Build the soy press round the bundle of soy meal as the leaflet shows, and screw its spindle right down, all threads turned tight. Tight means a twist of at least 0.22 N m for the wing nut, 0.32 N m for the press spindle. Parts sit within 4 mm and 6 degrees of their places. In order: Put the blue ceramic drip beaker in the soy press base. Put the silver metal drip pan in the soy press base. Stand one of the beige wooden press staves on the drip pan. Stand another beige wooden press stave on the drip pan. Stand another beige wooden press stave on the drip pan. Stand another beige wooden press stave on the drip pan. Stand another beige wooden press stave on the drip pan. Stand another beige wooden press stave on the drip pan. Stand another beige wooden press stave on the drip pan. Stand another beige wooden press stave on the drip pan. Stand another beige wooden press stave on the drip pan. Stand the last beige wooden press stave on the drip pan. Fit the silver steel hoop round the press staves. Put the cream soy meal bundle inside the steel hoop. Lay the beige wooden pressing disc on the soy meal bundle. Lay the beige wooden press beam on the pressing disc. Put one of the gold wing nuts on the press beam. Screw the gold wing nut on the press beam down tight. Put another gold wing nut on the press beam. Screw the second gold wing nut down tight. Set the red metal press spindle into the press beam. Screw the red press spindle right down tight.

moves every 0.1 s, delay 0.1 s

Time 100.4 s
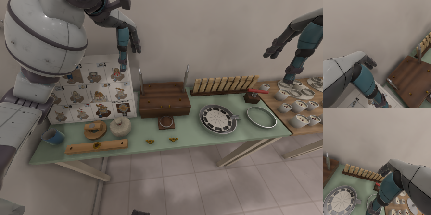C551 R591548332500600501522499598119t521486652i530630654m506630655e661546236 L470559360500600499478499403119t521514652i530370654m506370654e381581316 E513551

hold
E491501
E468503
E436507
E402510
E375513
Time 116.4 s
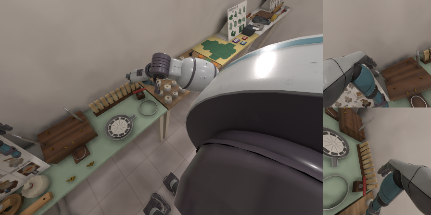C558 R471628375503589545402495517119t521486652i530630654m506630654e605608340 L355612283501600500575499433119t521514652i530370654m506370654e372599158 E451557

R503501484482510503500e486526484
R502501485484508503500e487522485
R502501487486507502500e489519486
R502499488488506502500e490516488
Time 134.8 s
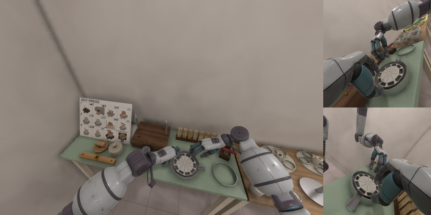C539 R555665343459591501409459499044t521526653i534590655m509590654e620640239 L517667335533592523425540448045t522475653i534410654m509410654e388648244 E506538

hold
hold
hold
hold
R500504501 L500504500
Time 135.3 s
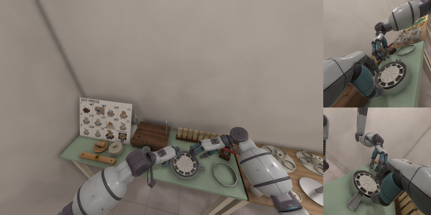C539 R554666343460591501409460499044t521526653i534590655m509590654e620640239 L517667335533592523425540448045t522475653i534410654m509410654e388648245 E506538

R500508501499499500500 L499508499500499499500
R500512501 L499512499
R500514501 L500513500
R500516500 L500514500
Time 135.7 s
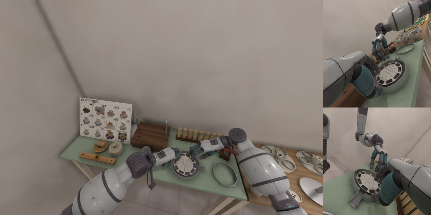C539 R554669343459591500409459499044t521526653i534590655m509590654e619641240 L516670335534591523425541447045t522475653i534410654m509410654e388649243 E506538

R500516500 L500515500
R500513500 L500513500
R499509500 L501509500
R497505499 L503505501
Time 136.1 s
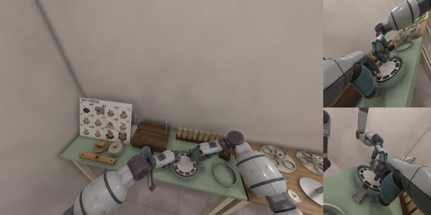C539 R554676343459591500409459499044t521526653i534590655m509590654e617642239 L516677335534591523425541447045t522475653i534410654m509410654e388649241 E506538

R494502499 L505502502
R493500499 L507500502
R493499499 L507500501
R494500498t501501500 L506500501
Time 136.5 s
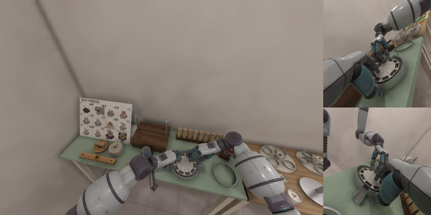C539 R552677343460591500409460499045t521524653i534590655m509590654e616643239 L519678335533591523425541447046t521476653i534410654m509410654e390650242 E506538

R495500498t501503500 L505500501t501497500
R496501498500502501500t502505500 L504500502500502499500t502495500
R498501497500505501500t503507500 L503500503500505499500t502493500
R499501494500509501500t503509499 L502500507501510499500
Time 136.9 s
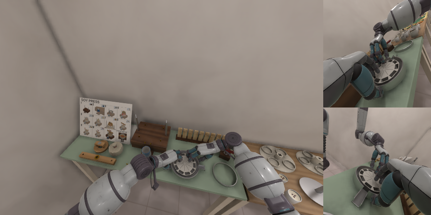C539 R551676342460592501408460501050t519520653i534590655m509590654e616643238 L520677336534592522424540449050t520480653i534410654m509410654e391650244 E506538

R499502491500513501500t504510499 L502501510501514499500t503490500
R498502489500517501500t505511499 L502501512500517499500t503489500
R498501487500521501500t505512499 L503501513499520499500t504488500e482464560
R496501485500522501500t506513499 L504501515499522499500t504487500
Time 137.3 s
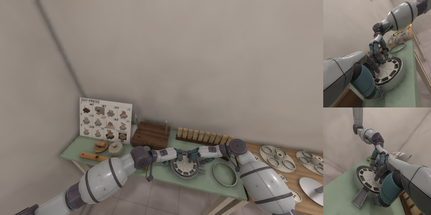C539 R552676339461592509410460519049t519520653i534590655m509590654e617645227 L520678339537592515415540466050t520480654i534410654m509410654e382640261 E506538

R495502485500523501500t506515499e489509449 L506501515499523499500t504486499
R494501486500523501500t507516499e484509450 L507500514499522499500t504486499
R493501487501522502500 L509500512499522498500t504486498
R493501489501519502500t506516498 L510500510499520498500t504485498
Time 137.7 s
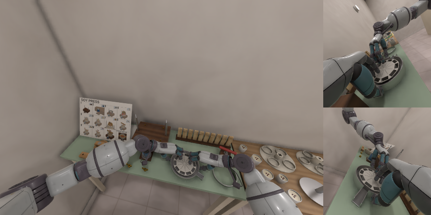C539 R552676334466592519419461544048t520522653i534590655m509590654e614647207 L521678344539592504408539491048t520478654i534410654m509410654e381628282 E506538

R493501491501516501500t505516498 L510500507499517498500t505485498
R493500494501512501500t505517498 L509500504499512499500t505484498
R494500496501508501500 L507499502499507499500t506484498
R498500497501505501500t505517497 L503500501499504499500
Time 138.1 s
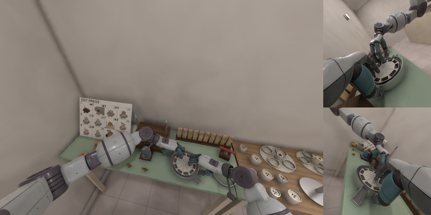C539 R551676331471592527432460561047t521523654i534590655m509590654e608649193 L523678348540592494409540513047t520477654i534410654m509410654e389628290 E506538

R502500497t505518497 L499500502t506483497
R504499497 L496499503t506483497
R505496497 L496496503
R503491497t502511498 L497490501t504489498
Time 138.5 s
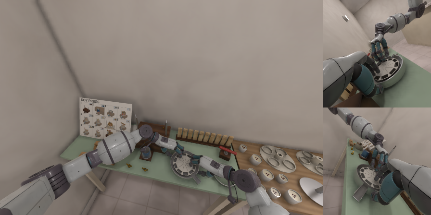C539 R552676329472592528435460564038t524531653i534590655m509590654e607649189 L521678349540591493410541516039t523469653i534410654m509410654e391628291 E506538

R501485498t501507498 L499483500t503493498
R500479500t500504499 L500478499t502496499
R501477500t498495501e503499504 L500477499t499504501
R501484500t496489502 L500484500t496511502
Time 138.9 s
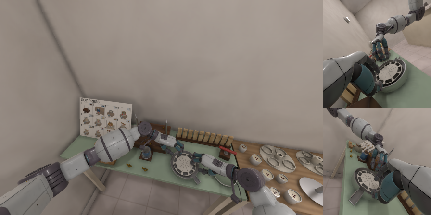C539 R553669329471591529435459564031t525538651i534590655m509590654e609648189 L521670349540591493410541516032t526462651i534410654m509410654e389626293 E506538

Rt497489502 Lt496511502
hold
Rt499496500
hold
hold
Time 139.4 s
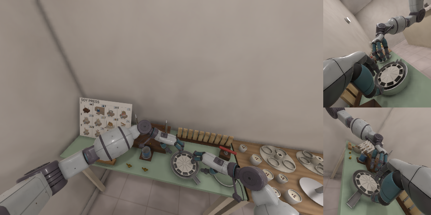C539 R553667328471591529435459564043t522526653i534590655m509590654e609648190 L521668349540591492410541516044t522474653i534410654m509410654e388624293 E506538

hold
hold
Re514492502
Re529483503
Re535478505
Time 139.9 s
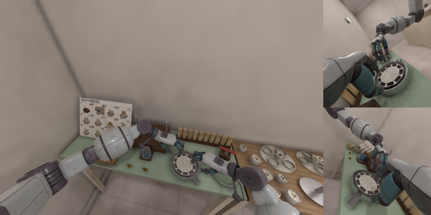C539 R553667328471591529435460564044t522525653i534590655m509590654e611647190 L521668349540591492410541516044t522474653i534410654m509410654e388624293 E506538

Re534477506
Re533476507
Re532476508
Re530475509
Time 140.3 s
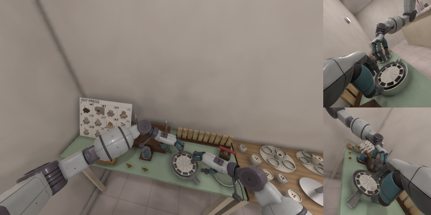C539 R553666328471591529435460564044t522525653i534590655m509590654e626637193 L521668349540591492410541516044t522474653i534410654m509410654e388624293 E506538

Re529475510
Re527474511
Re526475512
Re524475512
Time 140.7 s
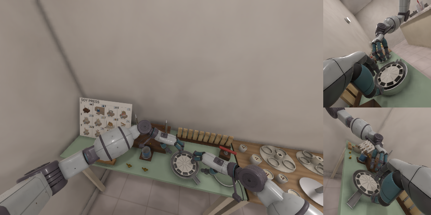C539 R553667328471591529435460564044t521525653i534590655m509590654e638627197 L521668349540591492410541516044t522474653i534410654m509410654e388625293 E506538

hold
hold
hold
hold
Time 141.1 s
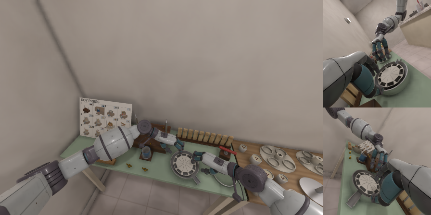C539 R553667328471591529435459564044t521525653i534590655m509590654e644621200 L521668349540591492410541516044t522474653i534410654m509410654e388624293 E506538

hold
hold
R500493503500497500500
R498486508500493500500
R496484518500484500500e499505534
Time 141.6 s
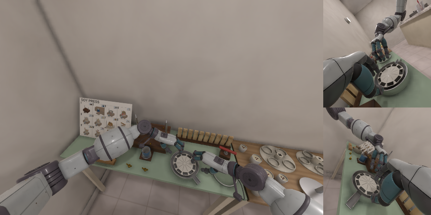C539 R553664329470591528433459562044t521525653i534590655m509590654e644620201 L521668349540591492410541516044t522474653i534410654m509410654e388625293 E506538

R493487527499476500500e479527545
R490490532499471501500e462541555
R488492534500469501500e457537564
R488497533500469500500e464522573
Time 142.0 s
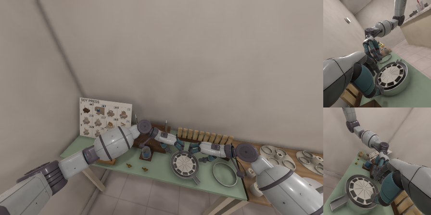C539 R549660340462591516416459535044t521525653i534590655m509590654e638628218 L521667350540591492410541516044t522474653i534410654m509410654e388624293 E506538

R488499534500469500500
R488503534499468500500
R487507534499468499500m500503501
R487512527499475499500m500507501
